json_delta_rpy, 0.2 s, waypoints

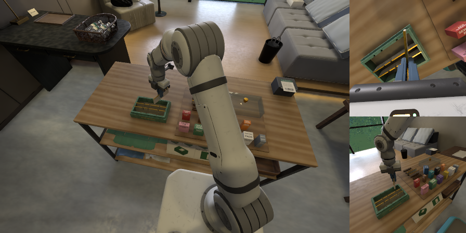R 554 352 151, 0 0 -100, -49 -87 0, 3. Base. Camera -5 163 770, 56 11 -82, 19 -98 0

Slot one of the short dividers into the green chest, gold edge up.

{"arm": {"position": {"x": -8.1, "y": 43.3, "z": -2.3}, "rotation": {"roll": 0.0, "pitch": 0.0, "yaw": 11.5}, "grip": 0.00}, "base": {"forward": -0.1, "left": 0.0, "turn_left": 0.0}}
